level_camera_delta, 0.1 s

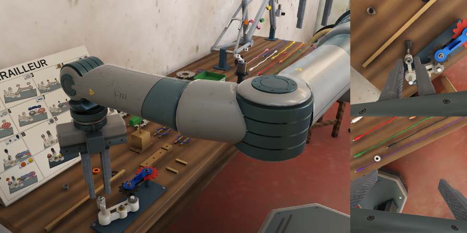R 605 314 1490, 0 100 0, 93 0 37, 128. L -166 477 569, 0 100 0, 92 0 38, 22. Base. Camera 1323, 0 46 89, 100 0 0

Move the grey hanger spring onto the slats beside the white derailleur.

R500500500 L500500500500426500500 B500500500
